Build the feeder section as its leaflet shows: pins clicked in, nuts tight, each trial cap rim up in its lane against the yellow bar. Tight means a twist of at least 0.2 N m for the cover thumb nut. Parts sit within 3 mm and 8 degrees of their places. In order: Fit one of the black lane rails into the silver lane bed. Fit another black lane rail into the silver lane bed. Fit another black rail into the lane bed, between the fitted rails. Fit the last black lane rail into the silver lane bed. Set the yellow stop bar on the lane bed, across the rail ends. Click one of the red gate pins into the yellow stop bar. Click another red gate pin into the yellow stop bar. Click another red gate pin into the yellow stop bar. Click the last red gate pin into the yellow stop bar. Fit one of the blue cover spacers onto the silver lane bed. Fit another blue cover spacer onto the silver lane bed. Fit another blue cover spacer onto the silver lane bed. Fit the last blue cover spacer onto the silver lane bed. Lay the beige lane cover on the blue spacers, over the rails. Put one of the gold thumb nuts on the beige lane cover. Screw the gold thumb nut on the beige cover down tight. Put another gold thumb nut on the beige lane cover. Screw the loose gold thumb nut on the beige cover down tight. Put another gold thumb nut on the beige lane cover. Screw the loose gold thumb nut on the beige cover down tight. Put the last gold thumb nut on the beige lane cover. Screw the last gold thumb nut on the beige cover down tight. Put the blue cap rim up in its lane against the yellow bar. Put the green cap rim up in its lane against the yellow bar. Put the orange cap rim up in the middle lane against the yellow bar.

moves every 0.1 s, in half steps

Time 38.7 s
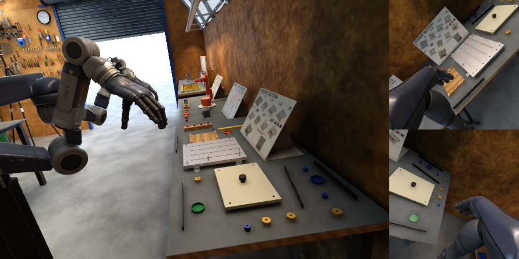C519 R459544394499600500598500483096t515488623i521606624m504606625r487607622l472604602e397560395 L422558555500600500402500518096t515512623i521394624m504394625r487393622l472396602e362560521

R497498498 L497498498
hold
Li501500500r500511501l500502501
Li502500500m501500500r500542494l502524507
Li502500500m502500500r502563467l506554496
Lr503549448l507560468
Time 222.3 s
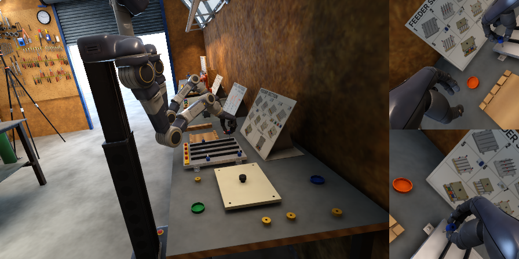C519 R533614541501600501595499531010t514534624i524560625m506557625r490543556l478541551e460584473 L518597596500600500404500529027t515474624i524432626m506432625r490459566l479461559e445588567

R499510497
R499510497
R497510498
R497510498
R498510499
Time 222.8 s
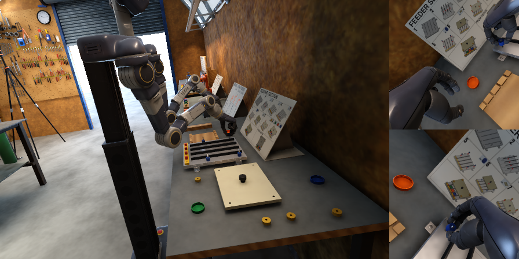C519 R533617541501600501595499531010t514534624i524560625m506557625r490543556l478541551e459584473 L518596596500600500404500529027t515474624i524432626m506432625r490459566l479461559e445588567

R499510497
R499510497t501508497m500496498
R498510499
R498510499
R498510499
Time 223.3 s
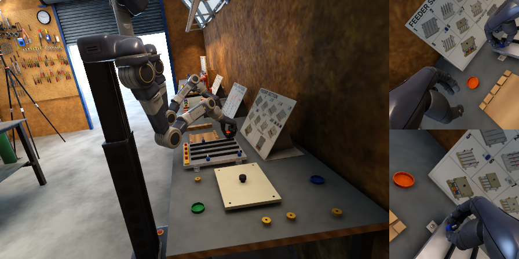C519 R533620541501600501595499531010t515534624i524560625m506557625r490543556l478541551e459585472 L518596596500600500404500529027t515474624i524432626m506432625r490459566l479461559e445588567

R499508497
hold
hold
Rt500507498m500497499
Rt500503500i500498500m500499500
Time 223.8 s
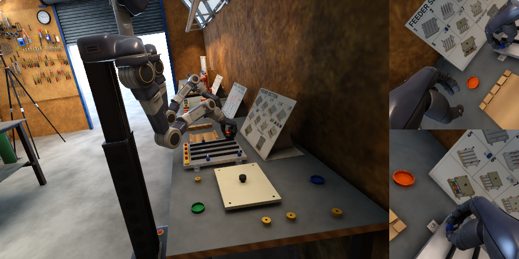C519 R533621541501600501595499531010t515534624i524560625m506557625r490543556l478541551e459585472 L518596596500600500404500529027t515474624i524432626m506432625r490459566l479461559e445588567

Rt500499500i500501500m500501500
Rt500498500i500502500m500502500
R497500498t500497500i500503500m500503500
Rt500496500i500504500m500504500
Rt500493500i500505500m500507500r500499502l500500502
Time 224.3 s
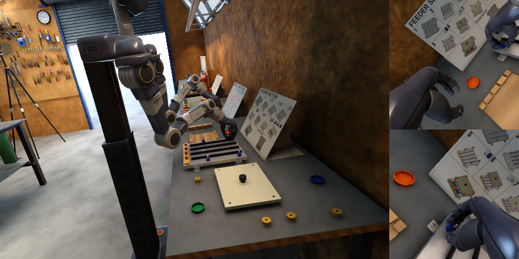C519 R533621541501600501595499531018t515530624i524564626m506562625r490543556l478541551e459585472 L518596596500600500404500529027t515474624i524432626m506432625r490459566l479461559e445588567

Rt500493500m500506500r500497504l500499503
Rt500494500r500498506l501498506
Rt500495500m500502500r500499504
R499498497l500500503
R499476497r500500502l500500502
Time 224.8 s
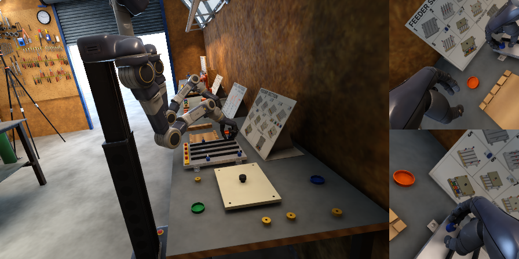C519 R533621541501600501595499531030t515523624i524567626m506567625r490540563l478540557e459585472 L518596596500600500404500529027t515474624i524432626m506432625r490459566l479461559e445588567

R499448495t501496500i500504500m500504500r500500502l500500502e500496512
R497432473t500495500i500508500m500508500r500500502
R496430444t500496500r500500502
R499444416t500498500
R499460400
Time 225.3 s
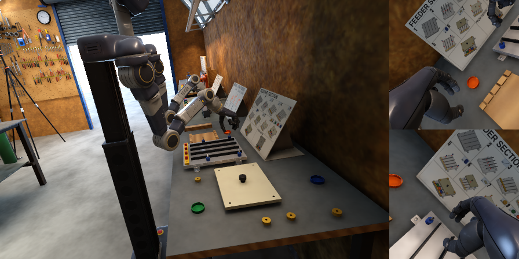C519 R533604528501600502595498531042t515518624i524575626m506575625r490540566l478540559e457586469 L518597596500600500404500529027t515474624i524432626m506432625r490459566l479461559e445588567

R498476392
R497486391
R497492391
R498494390497500501500
R500500391
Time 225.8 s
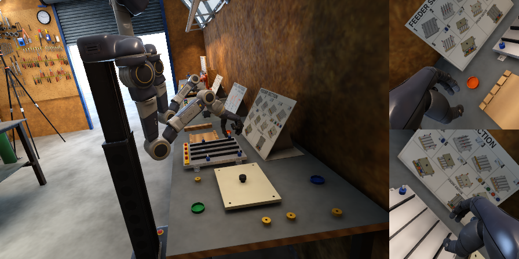C519 R532601498501600501595499531043t515518624i524575626m506575625r490540566l478540559e449588457 L518596596500600500404500529027t515474624i524432626m506432625r490459566l479461559e445588567

R498502392
R497506391
R498508390
R498510390
R498510392
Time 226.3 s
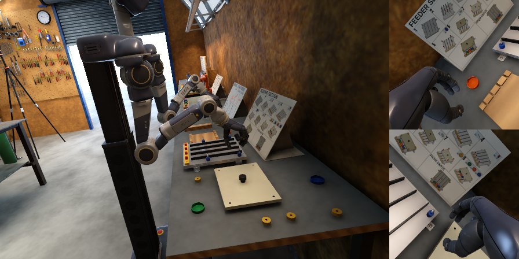C519 R531604468501600501595499531043t515518624i524575626m506575625r490540566l478540559e440588451 L518596596500600500404500529027t515474624i524432626m506432625r490459566l479461559e445588567

R497514394499498502500
R497516394
R499516400
R498518408
R496518424
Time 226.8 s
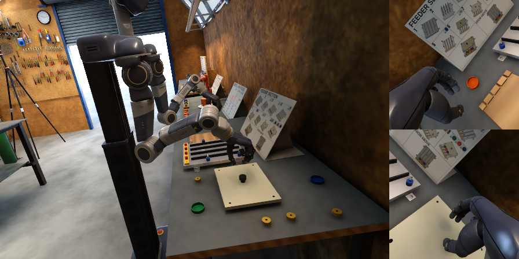C519 R531608442500600501595499532043t515518624i524575626m506575625r490540566l478540559e441588454 L518596596500600500404500529027t515474624i524432626m506432625r490459566l479461559e445588567

R497516438
R499514455
R498514471
R497508485
hold
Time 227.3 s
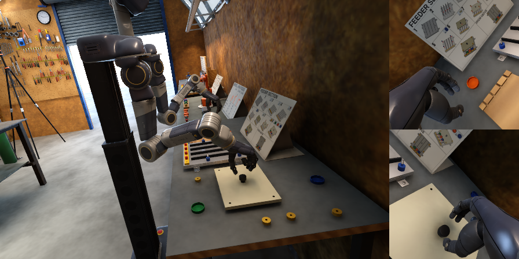C519 R531612433500600501595500532043t515518624i524575626m506575625r490540566l478540559e445588455 L518596596500600500404500529027t515474624i524432626m506432625r490459566l479461559e445588567

hold
R496512502497502501500
R495526504496502500500
R496532502
R497530501
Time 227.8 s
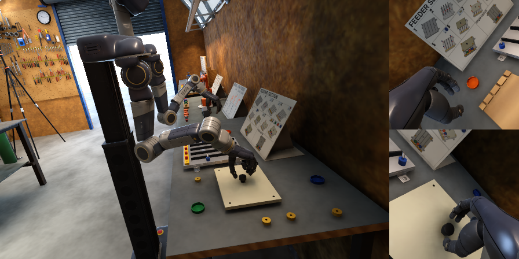C519 R530617433500600499595500531043t515518624i524575626m506575625r490540566l478540559e441588454 L518596596500600500404500529027t515474624i524432626m506432625r490459566l479461559e445588567

R498524499
R498516499
R498508499
hold
hold
Rt500504500i500495500m500496500
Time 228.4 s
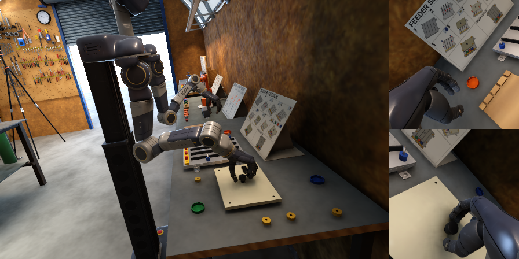C519 R530620433500600499595500531042t515518624i524575626m506575625r490540566l478540559e439588454 L518596596500600500404500529027t515474624i524432626m506432625r490459566l479461559e445588567

Rt500505500i500494500m500495500
Ri500494500m500495500
Rt500504500i500494500m500495500
Ri500494500m500495500
Rt500503500i500494499m500495500
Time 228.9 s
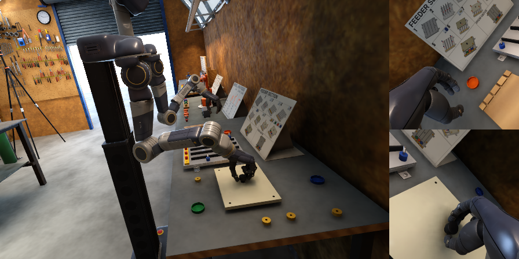C519 R530620433500600499595500531027t515524624i524565626m506566625r490540566l478540559e439588454 L518596596500600500404500529027t515474624i524432626m506432625r490459566l479461559e445588567

Rt500503500m500495500
Rt500504500i500499500m500495500
Rt500499500m500495500
Rt500503499i499498499m500498499
Rt501512497i499494498m500495497r500500498l501500499
Rt501514497r500500497l501500497
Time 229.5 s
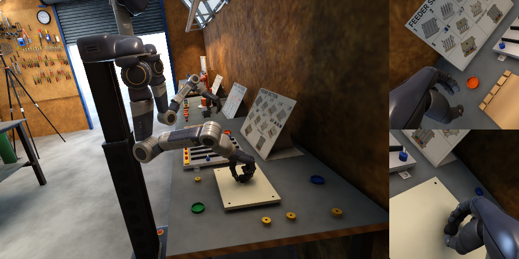C519 R530620433500600499595500531022t515526624i524562625m506562625r490540565l479540559e439588454 L518596596500600500404500529027t515474624i524432626m506432625r490459566l479461559e445588567

Rt501515497i499494499m500494498r500500497
Rt501515496i499493498m500494497r500500497l500500498
Rt501516496i499491498m500492497r500500497l500500498
Rt501517496m500491497r500500497l500500498
Rr500500497l500501498
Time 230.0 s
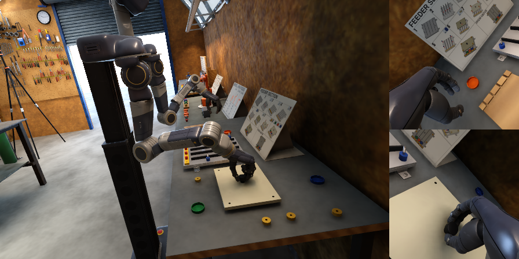C519 R530620433500600499595500531020t515527624i524562625m506562625r490540560l479540555e439588454 L518596596500600500404500529027t515474624i524432626m506432625r490459566l479461559e445588567

R497496501t501518495i498491497r500501497l500501498
R497478501m499491496l500501498
R497454505t501519494l500501498
R495432520t502521493i498490496m499490495r499501499l500501498
R491422543t502522493i498489496m500489495r499501499
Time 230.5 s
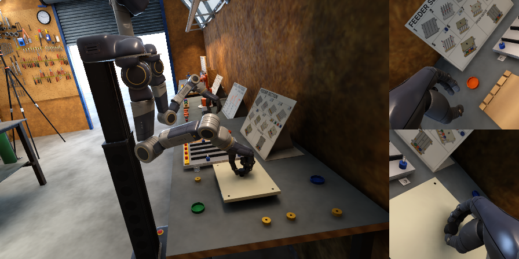C519 R530611435500600499595500531020t515527624i524562625m506562625r490541557l478542552e441588454 L518596596500600500404500529027t515474624i524432626m506432625r490459566l479461559e445588567

R485432568
R481448587r500501499
R480464597
R480476602
R478486603
